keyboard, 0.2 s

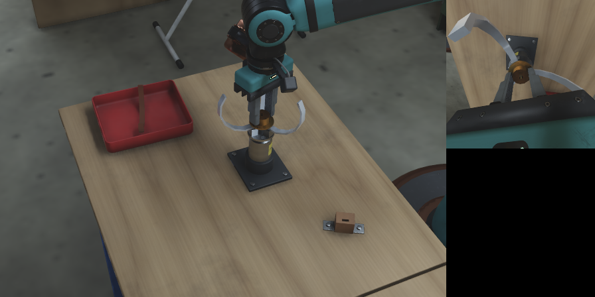R 75 835 951, 0 100 0, -76 0 -65, 30. Camera 988, 0 70 71, 100 0 0

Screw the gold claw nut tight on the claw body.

> z10
